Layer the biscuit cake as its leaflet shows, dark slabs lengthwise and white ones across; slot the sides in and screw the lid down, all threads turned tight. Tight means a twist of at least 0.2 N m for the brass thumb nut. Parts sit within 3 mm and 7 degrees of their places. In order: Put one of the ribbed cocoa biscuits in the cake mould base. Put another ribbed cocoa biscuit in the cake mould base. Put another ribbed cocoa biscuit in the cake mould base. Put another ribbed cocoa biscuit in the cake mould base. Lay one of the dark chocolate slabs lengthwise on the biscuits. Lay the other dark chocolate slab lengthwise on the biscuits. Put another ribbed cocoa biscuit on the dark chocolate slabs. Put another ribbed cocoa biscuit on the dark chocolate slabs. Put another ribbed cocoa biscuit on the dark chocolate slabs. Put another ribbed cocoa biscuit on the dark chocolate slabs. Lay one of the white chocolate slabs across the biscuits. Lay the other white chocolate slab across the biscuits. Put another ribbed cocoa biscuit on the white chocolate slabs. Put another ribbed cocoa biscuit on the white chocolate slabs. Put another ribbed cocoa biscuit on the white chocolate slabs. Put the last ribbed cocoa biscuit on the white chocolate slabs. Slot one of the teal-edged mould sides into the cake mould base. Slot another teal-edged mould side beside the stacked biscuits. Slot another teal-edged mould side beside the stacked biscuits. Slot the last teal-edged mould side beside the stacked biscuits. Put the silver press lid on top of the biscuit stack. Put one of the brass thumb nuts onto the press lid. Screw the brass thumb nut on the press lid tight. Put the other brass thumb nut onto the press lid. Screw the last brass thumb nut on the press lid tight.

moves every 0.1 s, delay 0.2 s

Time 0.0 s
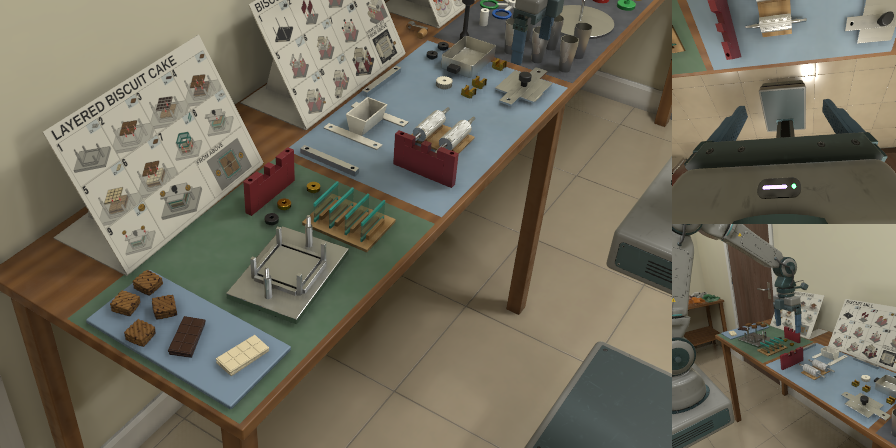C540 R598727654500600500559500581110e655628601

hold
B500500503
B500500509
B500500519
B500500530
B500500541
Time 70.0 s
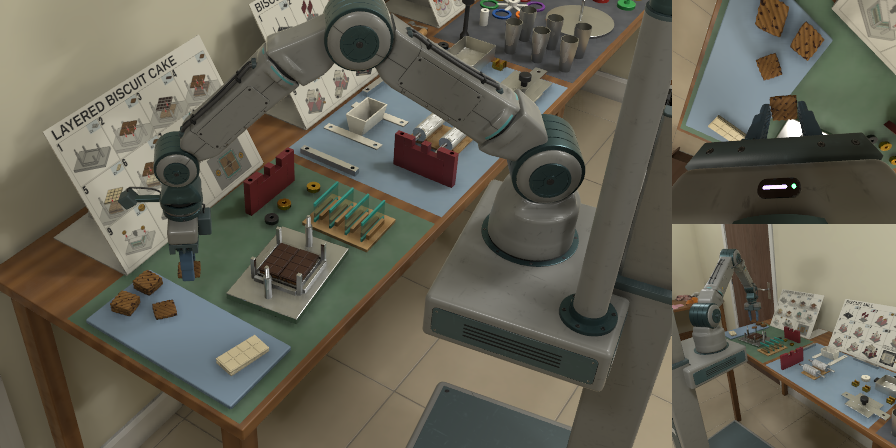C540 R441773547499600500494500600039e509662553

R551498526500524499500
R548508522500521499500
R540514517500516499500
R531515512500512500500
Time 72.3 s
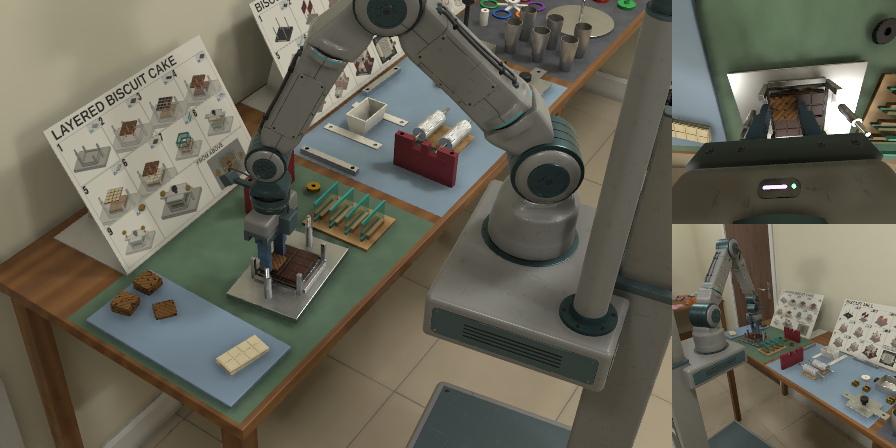C540 R474784562500600500544500590039e520650557

hold
hold
R500500500500500500510
R500500500500500500506
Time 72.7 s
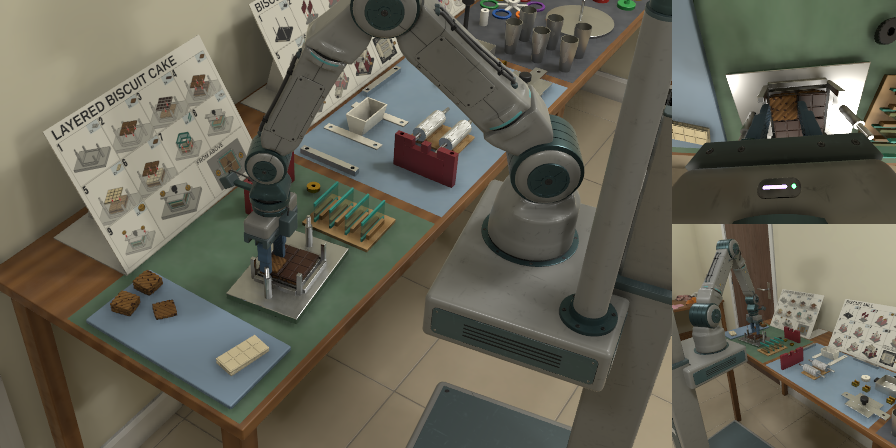C540 R474785562500600500544500590039e519651557

hold
hold
hold
R501497500
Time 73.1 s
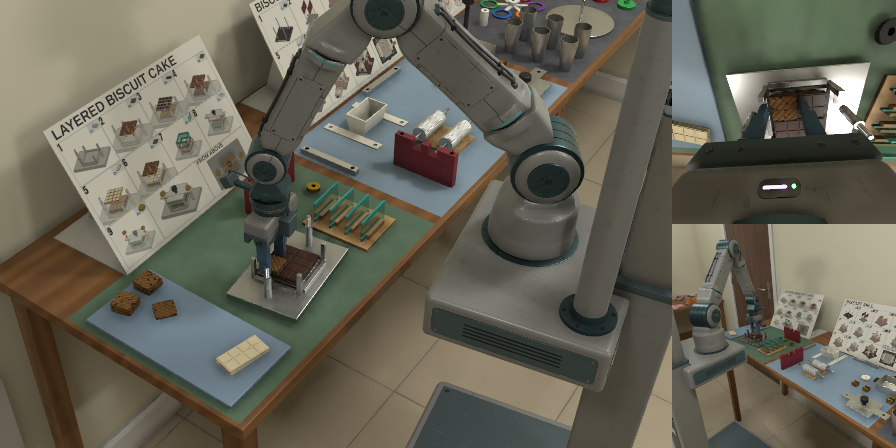C540 R474785562500600500544500590045e519651557

R500492500
R499482500
R496473498500498500500
R483469491500492500500
R468471483500485500505
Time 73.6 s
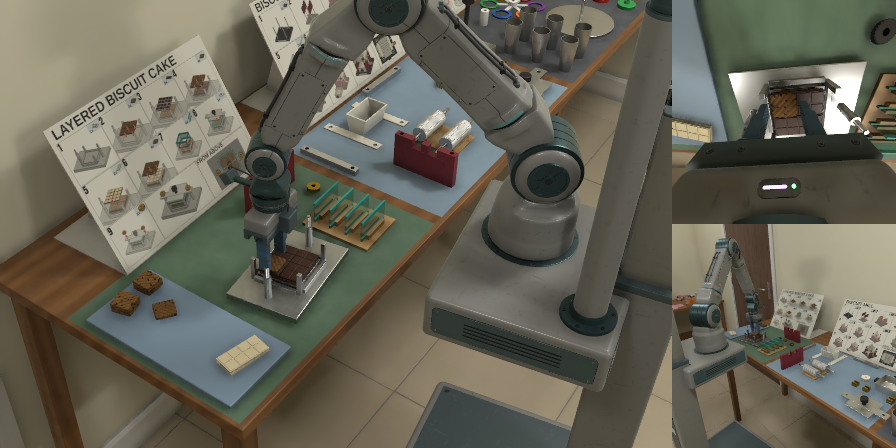C540 R474782562500600500544500590045e521649556

R455478477500479500500
R449485476500476500500
R446496476500474500500
R445507476500473500500
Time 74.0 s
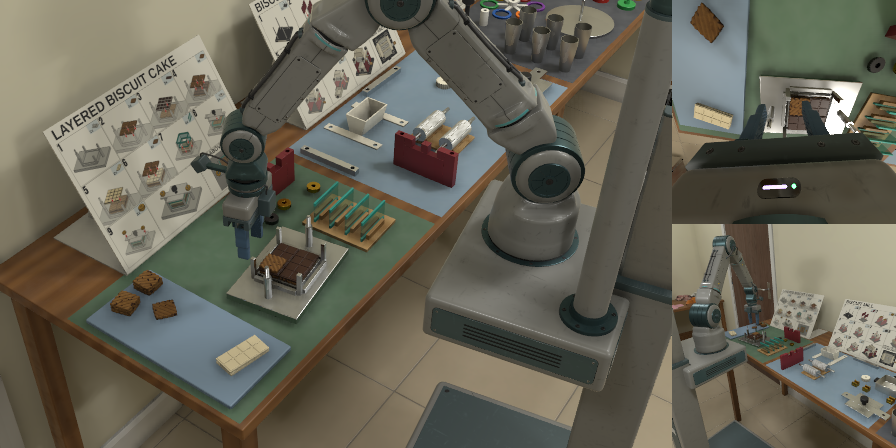C540 R462770556500600500526500596050e523647555

R449518476500476500500
R455524477500479500500
R464526481500484501500
R473524485500489501500
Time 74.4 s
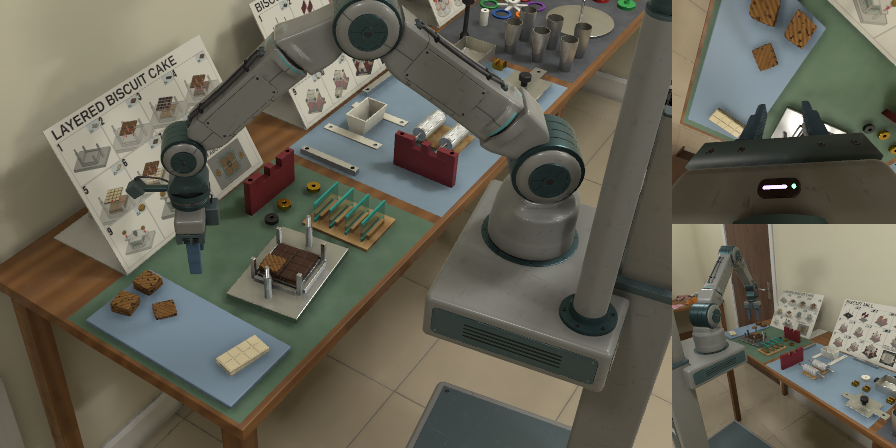C540 R440772546500600500490500599050e510660553

R484519490500494501500
R491515494500497501500
R496509498
R499505500
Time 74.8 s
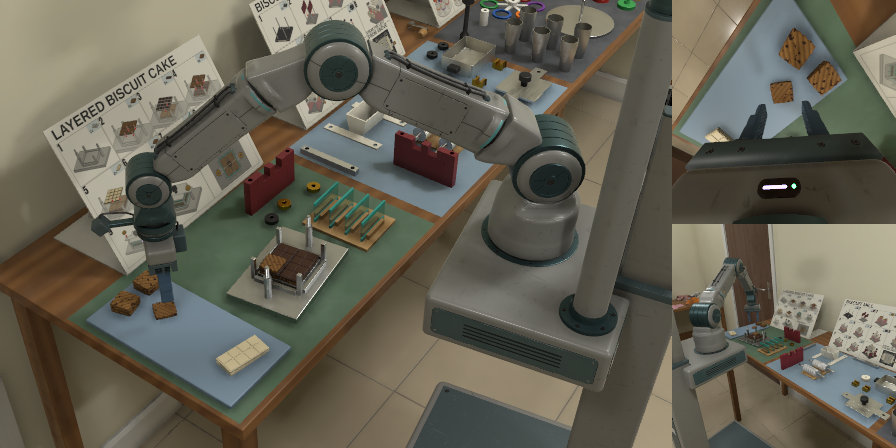C540 R428781540501600500472500596050e501675551

R500502500
R501502500
hold
hold
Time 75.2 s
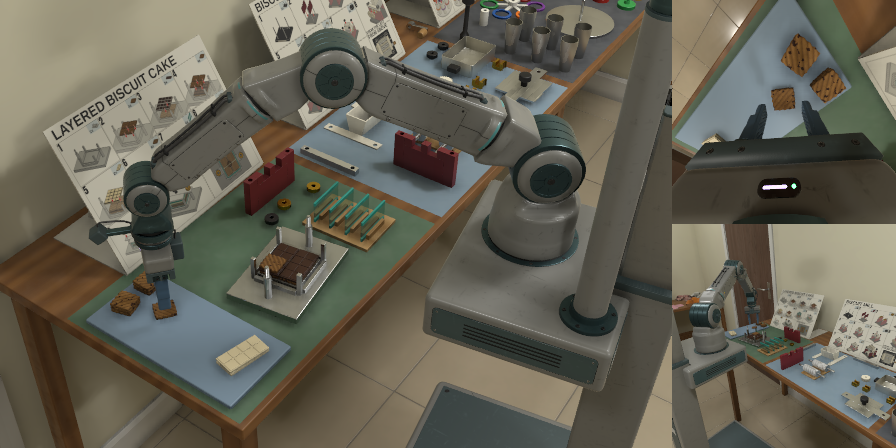C540 R427784539500600500472500596050e500677550

hold
R500505500499499500500
R500511500499498500500
R500516500500498500500
R500517500500498500500
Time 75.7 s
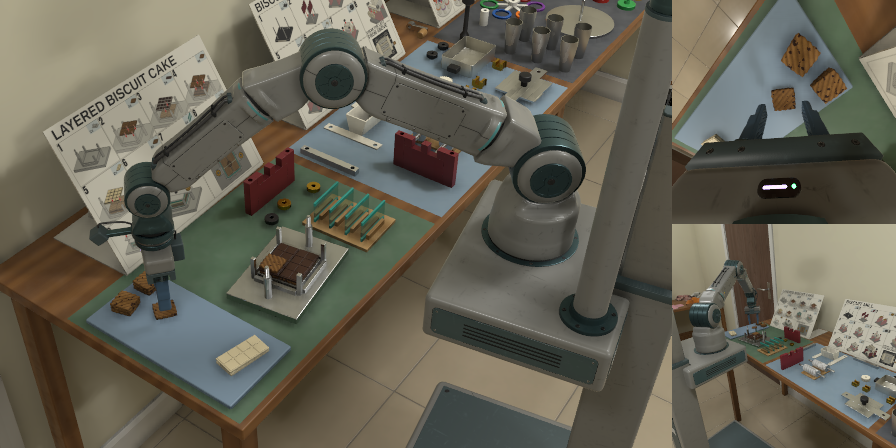C540 R427785539500600500471500596050e500677551

R500513499
R500508500
hold
hold
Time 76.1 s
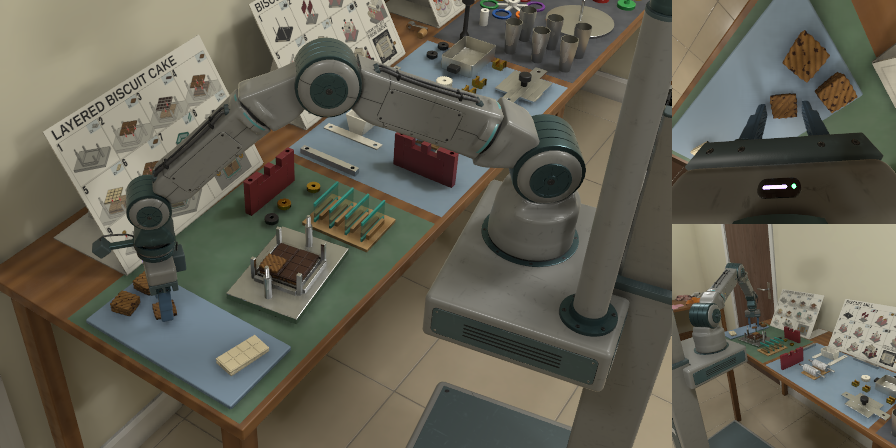C540 R427792539500600500469500595050e498681551

R500500500500500500484
hold
hold
hold
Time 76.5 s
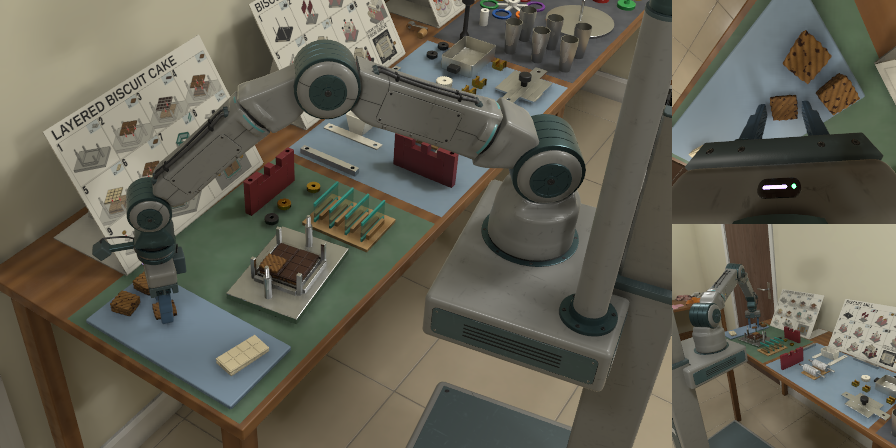C540 R427792539500600500469500595049e498682551

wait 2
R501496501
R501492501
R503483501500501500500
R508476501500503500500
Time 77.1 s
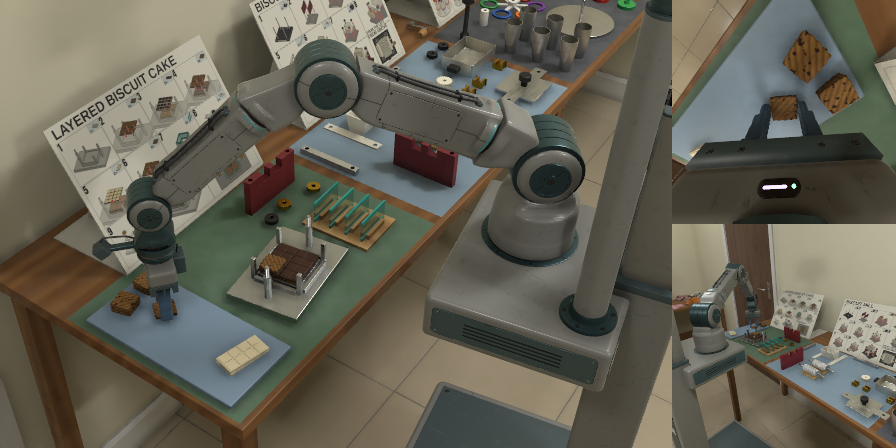C540 R427791539500600500469500595039e498682551

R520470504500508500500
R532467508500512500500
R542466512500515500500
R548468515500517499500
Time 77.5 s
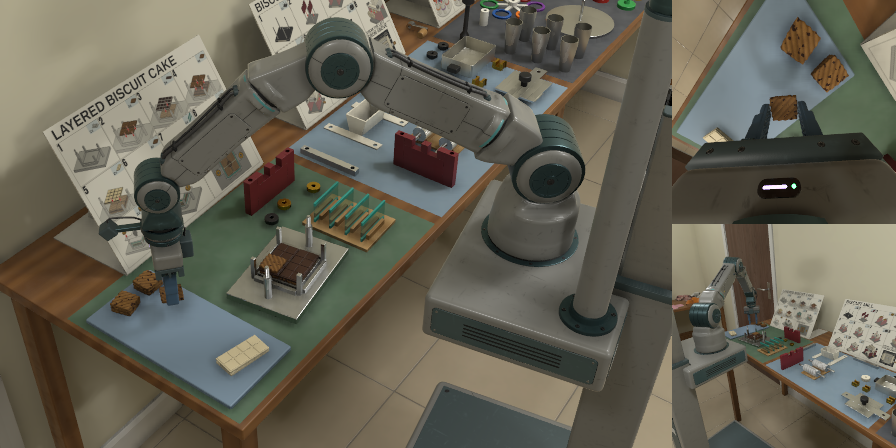C540 R433781540499600500476500597039e502673551

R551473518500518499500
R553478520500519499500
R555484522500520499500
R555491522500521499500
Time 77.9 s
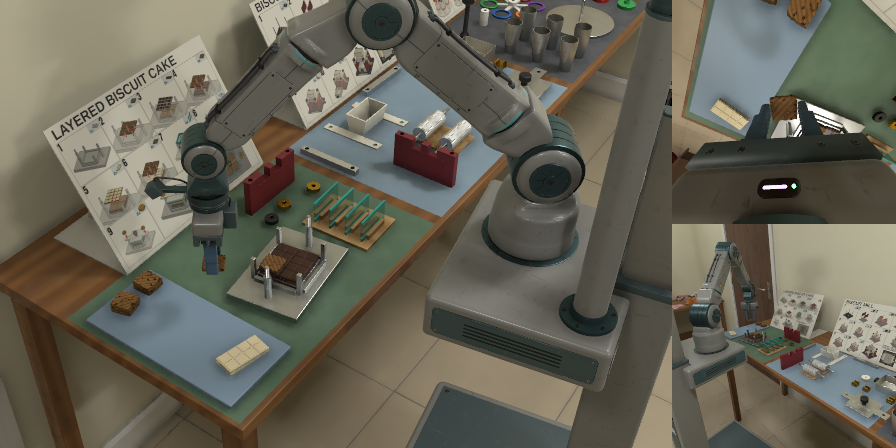C540 R453769546499600500500500600040e516653552

R552501521500521499500
R547510517500520499500
R536518512500516499500
R524521507500511499500
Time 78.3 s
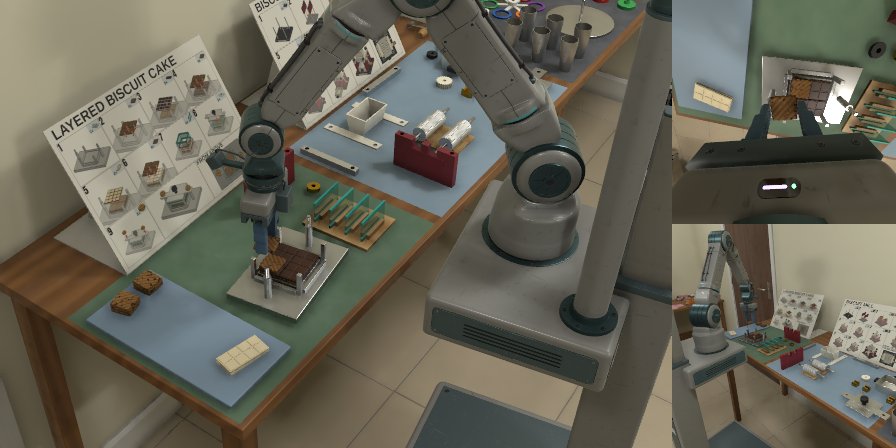C540 R472766554499600500526501596039e531641554

R513520503500507499500
R506515501
R502509500
R501505500
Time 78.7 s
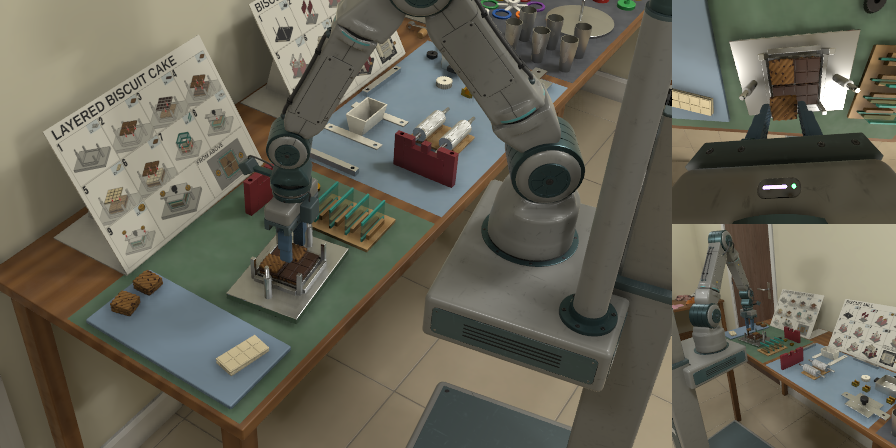C540 R484775557500600499544500590039e531641554

R500502500
R500501500
R500501500
hold
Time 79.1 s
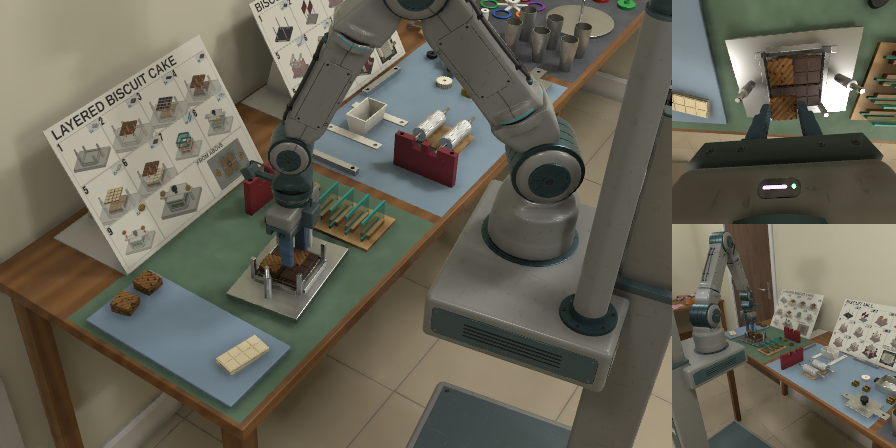C540 R484777557500600500544500590039e529642554

hold
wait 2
R500507500
R499513500
R499518500
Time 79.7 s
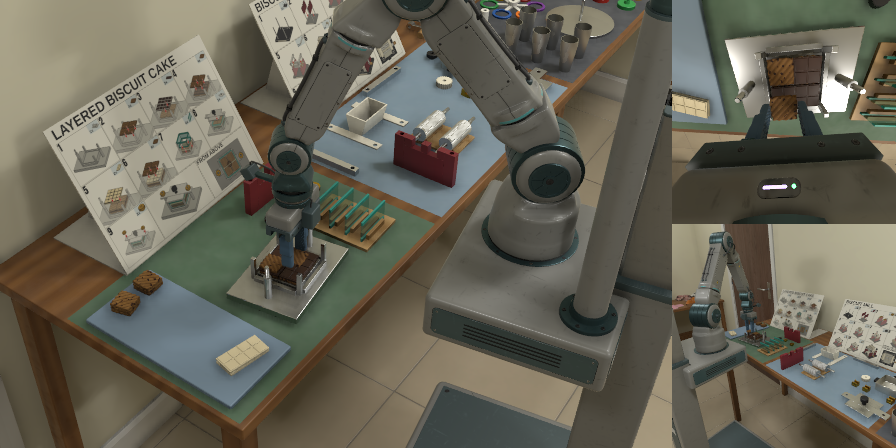C540 R484777557500600500544500590039e529642554

R499517500
R500513500
R499507501
R499503501
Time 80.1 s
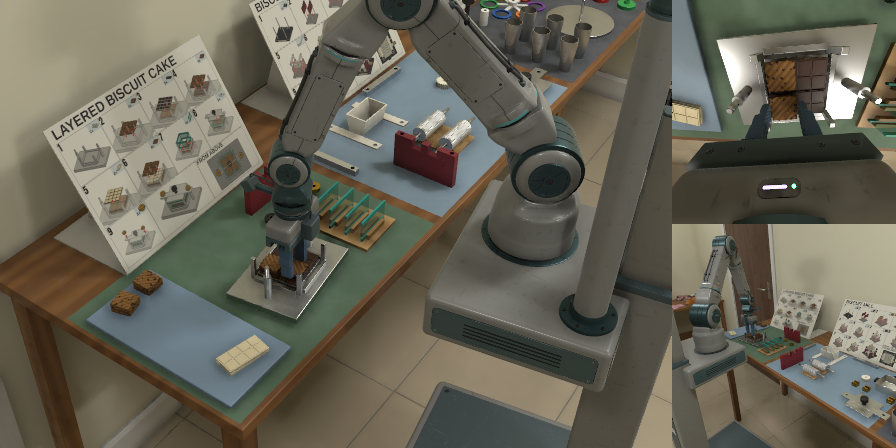C540 R484784557500600500544500590039e524646555

hold
hold
R500501500500500501510
R500501500500500501506
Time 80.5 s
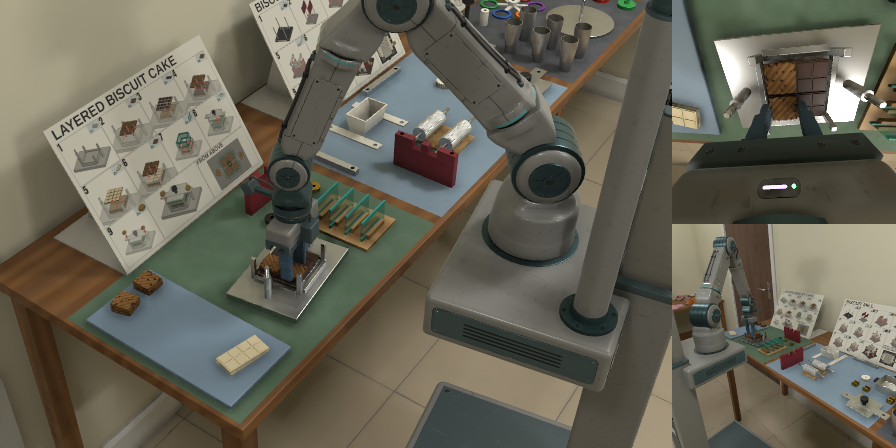C540 R484785557500600500544500590039e523647555

R500501500500500500500
hold
R500498500
R500494500
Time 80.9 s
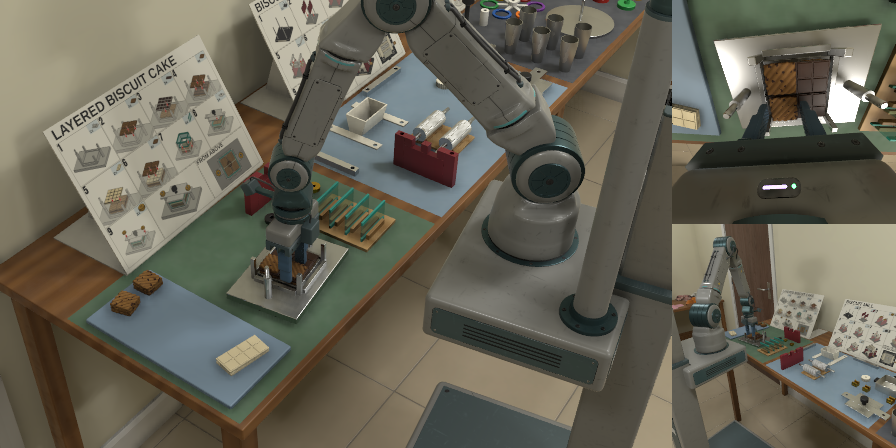C540 R483785557500600500544500590045e522648555

R500487500
R500478500
R493470500500501500500
R479465499500503500500
